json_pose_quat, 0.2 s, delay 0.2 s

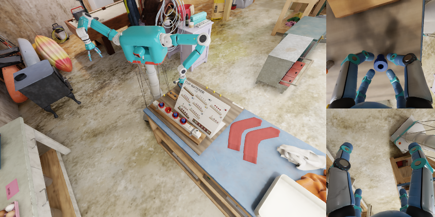R 310 -375 1236, 1 1 -100, 1 100 1, 126, tips 0 -73 123, 72 0 123, 0 72 123, -72 0 123. L 196 440 869, 0 1 -100, 2 -100 -1, 38, tips 0 26 123, 26 0 123, 0 -26 123, -26 0 123. Base. Camera 1203 718 1849, -55 -31 -78, -33 94 -14
{"right": {"position": [0.310, -0.375, 1.236], "rotation": [0.006, 0.007, 1.000, 0.007], "gripper": 0.126, "thumb": [0.000, -0.073, 0.123], "index": [0.072, 0.000, 0.123], "middle": [0.000, 0.072, 0.123], "ring": [-0.072, 0.000, 0.123]}, "left": {"position": [0.196, 0.440, 0.869], "rotation": [0.003, -1.000, -0.009, -0.002], "gripper": 0.038, "thumb": [0.000, 0.026, 0.123], "index": [0.026, 0.000, 0.123], "middle": [0.000, -0.026, 0.123], "ring": [-0.026, 0.000, 0.123]}, "base": [0.000, 0.000, 0.000]}

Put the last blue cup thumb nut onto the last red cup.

{"left": {"gripper": 0.019, "thumb": [0.000, 0.016, 0.121], "index": [0.015, 0.000, 0.121], "middle": [0.000, -0.016, 0.120], "ring": [-0.017, 0.000, 0.121]}}
